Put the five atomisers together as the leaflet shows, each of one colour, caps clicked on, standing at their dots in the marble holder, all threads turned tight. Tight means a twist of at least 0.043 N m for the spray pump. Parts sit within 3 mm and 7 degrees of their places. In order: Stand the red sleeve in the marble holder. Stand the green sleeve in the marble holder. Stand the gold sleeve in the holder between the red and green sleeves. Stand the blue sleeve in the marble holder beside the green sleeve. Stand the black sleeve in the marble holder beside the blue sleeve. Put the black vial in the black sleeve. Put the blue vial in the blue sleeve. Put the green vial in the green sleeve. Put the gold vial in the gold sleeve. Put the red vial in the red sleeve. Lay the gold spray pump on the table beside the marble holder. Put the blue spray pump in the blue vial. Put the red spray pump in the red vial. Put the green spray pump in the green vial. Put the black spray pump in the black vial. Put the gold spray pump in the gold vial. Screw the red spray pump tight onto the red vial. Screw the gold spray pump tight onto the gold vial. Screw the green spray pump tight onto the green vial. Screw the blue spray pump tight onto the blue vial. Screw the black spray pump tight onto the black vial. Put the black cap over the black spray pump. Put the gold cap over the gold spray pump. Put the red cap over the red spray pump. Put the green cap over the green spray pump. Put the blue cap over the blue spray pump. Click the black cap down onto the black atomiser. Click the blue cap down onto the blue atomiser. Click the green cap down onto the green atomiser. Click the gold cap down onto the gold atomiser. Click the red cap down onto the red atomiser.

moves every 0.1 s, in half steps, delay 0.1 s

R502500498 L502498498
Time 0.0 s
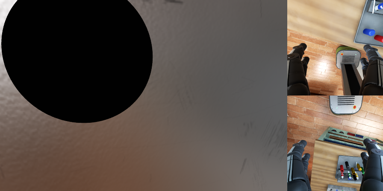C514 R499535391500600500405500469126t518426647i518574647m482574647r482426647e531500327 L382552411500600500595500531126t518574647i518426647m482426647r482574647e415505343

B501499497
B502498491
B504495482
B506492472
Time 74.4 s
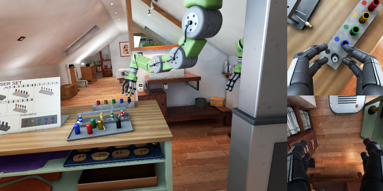C514 R643557488500600500400500498126t518426647i518574647m482574647r482426647e656521417 L464561528467591475438499578034t518525646i518475646m482475646r482525646e523512477

L456464437500492500500
L444476421500490500500
L436484410500490500500
L431490402500488500500
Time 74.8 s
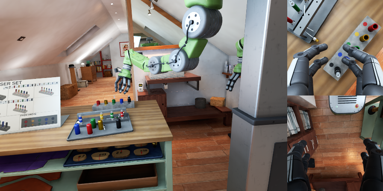C514 R643557488500600500400500498126t518426647i518574647m482574647r482426647e656521417 L454555515468591474434498575034t518525646i518475646m482475646r482525646e520513471

L429494400500488498500
L431498400500488498500
L431498400500486500500
L429498400498486502500
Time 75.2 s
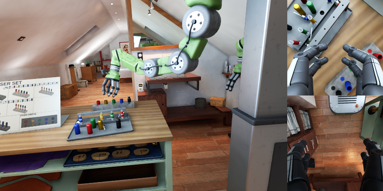C514 R643557488500600500400500498126t518426647i518574647m482574647r482426647e656521417 L439555493472592471427499568034t518525646i518475646m482475646r482525646e512515461

L429496402498488500500
L431496402500488500500
L436498406500488502500
L440500412500490502500
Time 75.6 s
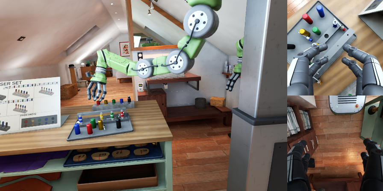C514 R643557488500600500400500498126t518426647i518574647m482574647r482426647e656521417 L423555472475592468420499561034t518525646i518475646m482475646r482525646e503514453

L444504419500492500500
L450510429500492500500
L458516439498494502500
L467522451500494502500
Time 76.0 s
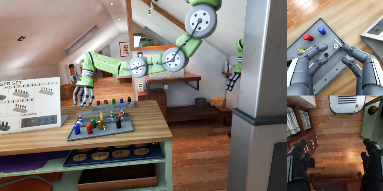C514 R643557488500600500400500498126t518426647i518574647m482574647r482426647e656521417 L411557455478592467417500555034t518525646i518475646m482475646r482525646e495512446

L479530467500496502500
L490532482
L498522492
hold
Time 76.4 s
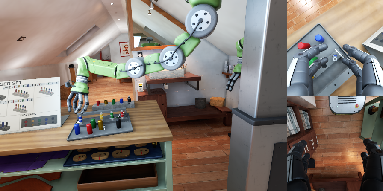C514 R643557488500600500400500498126t518426647i518574647m482574647r482426647e656521417 L406563449478591466415500553034t518525646i518475646m482475646r482525646e492512443

hold
hold
hold
L504502502500498500500
L504508504
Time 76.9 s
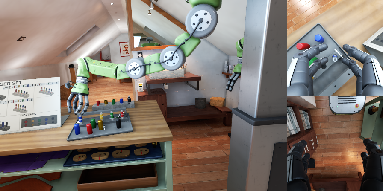C514 R643557488500600500400500498126t518426647i518574647m482574647r482426647e656521417 L406564449478591466415499553034t518525646i518475646m482475646r482525646e492512443

L504516502
L504522500
L504524498
L502522498500500500500
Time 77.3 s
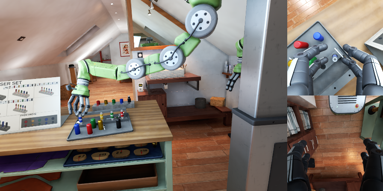C514 R643557488500600500400500498126t518426647i518574647m482574647r482426647e656521417 L406568450478591465415500552034t518525646i518475646m482475646r482525646e492513443

hold
L502502498
hold
hold
Lm500505501r500494501
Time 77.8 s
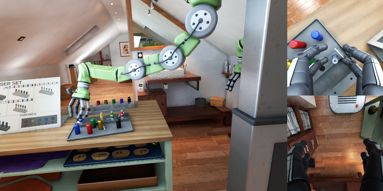C514 R643557488500600500400500498126t518426647i518574647m482574647r482426647e656521417 L406571450479591465415500552034t518525646i518475646m482475646r482525646e492514443

Lr500495501
Lm500505500r500494500
Lm500507499r500493499
Lm500507499r500493499
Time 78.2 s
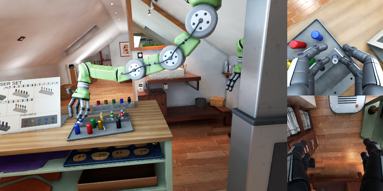C514 R643557488500600500400500498126t518426647i518574647m482574647r482426647e656521417 L406571450479591465415500552034t518525646i518475646m482480647r482520647e492514443

Lm500507499r500493499
Lm500507499r500493499
Lm500507499r500493498
Lr500492498
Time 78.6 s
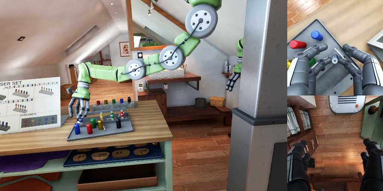C514 R643557488500600500400500498126t518426647i518574647m482574647r482426647e656521417 L406571450479591465415500552034t518525646i518475646m482485647r482514647e492514443

Lm500507498
Lr500493498
Lm500508498
L502494498
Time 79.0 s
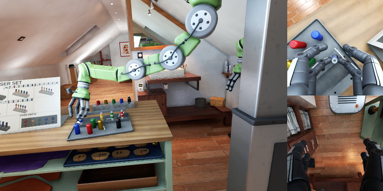C514 R643557488500600500400500498126t518426647i518574647m482574647r482426647e656521417 L406571450479591465415500552034t518525646i518475646m482486647r482513647e492514443

L502478498
L502460500
L506444506500502500500
L512436518500506500500
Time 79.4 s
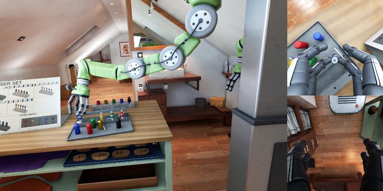C514 R643557488500600500400500498126t518426647i518574647m482574647r482426647e656521417 L406563450478591466415500553034t518525646i518475646m482486648r482513647e492512444

L525438539500510498500
L538444563502512498500e517494528
L550458585502514500500e527500537
L557468599500516500500e533498543
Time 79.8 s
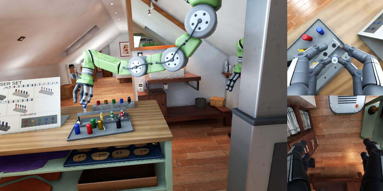C514 R643557488500600500400500498126t518426647i518574647m482574647r482426647e656521417 L414552464475592469420499561034t518525646i518475646m482486648r482513647e496511449

L561478604500518498500e533496547
L561482606500520498500e529494547
L563486606500520498500e531494547
L563484606502520500500
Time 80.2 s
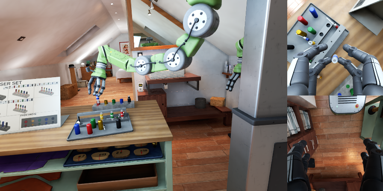C514 R643557488500600500400500498126t518426647i518574647m482574647r482426647e656521417 L427548488471592472430500572034t518525646i518475646m482486648r482513647e504510459

L561484604502520500500
L561484604500520500500
L557488599500518500500
L552494591500516500500
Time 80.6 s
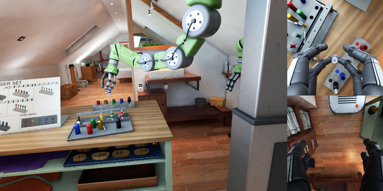C514 R643557488500600500400500498126t518426647i518574647m482574647r482426647e656521417 L438545508468591476440500580034t518525646i518475646m482486648r482513647e509508467

L548502581500514500500
L544510569502514500500
L533524553502510500500
L525534539500508500500
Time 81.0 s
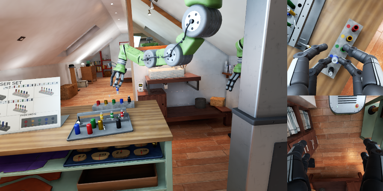C514 R643557488500600500400500498126t518426647i518574647m482574647r482426647e656521417 L448548527465591479449500586034t518525646i518475646m482486648r482513647e514504477

L515538524500506502500
L506536508502504502500
L504520500
hold
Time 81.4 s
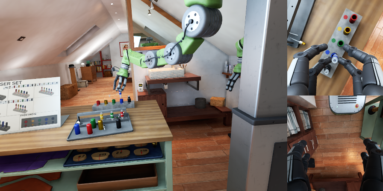C514 R643557488500600500400500498126t518426647i518574647m482574647r482426647e656521417 L450556530464591480452500588034t518525646i518475646m482486648r482513647e516505479

hold
hold
L502498498
L504500498
L510504502494500502500
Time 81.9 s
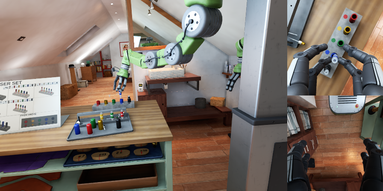C514 R644557488500600500400500498126t518426647i518574647m482574647r482426647e656521417 L450556530464591481452500588034t518525646i518475646m482486648r482513647e516506478

L514508506490500506500
L512510504
L506514498
L502522496
